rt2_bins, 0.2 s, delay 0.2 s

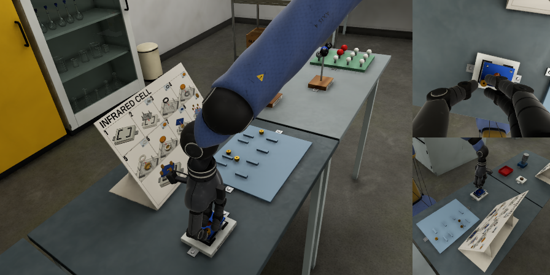R 803 296 62, 6 0 -100, 6 -100 0, 12, tips 0 -18 176, 15 16 178, -15 17 178. Camera 491 718 684, 46 -69 -57, -86 -49 -10

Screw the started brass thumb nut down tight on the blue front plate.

0 128 127 126 124 127 192 235 128 128 128 128 128 128 128 128 128
